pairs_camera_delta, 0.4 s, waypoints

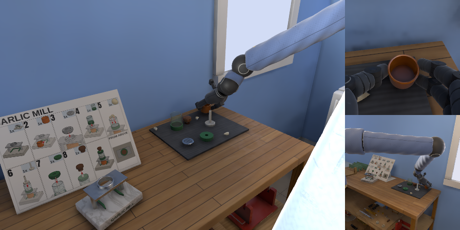R 174 -46 1246, -24 30 92, 93 -21 31, 45, tips 0 -34 176, 15 34 178, -15 33 178. Base. Camera 583, -5 -89 -45

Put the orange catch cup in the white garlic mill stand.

position x=-1 y=-11 z=-5 grip=-15 thumb thumb_x=+0 thumb_y=+11 thumb_z=-3 index index_x=+0 index_y=-9 index_z=-2 middle middle_x=+0 middle_y=-8 middle_z=-1 | base forward=+0 left=+0 turn_left=+0.0
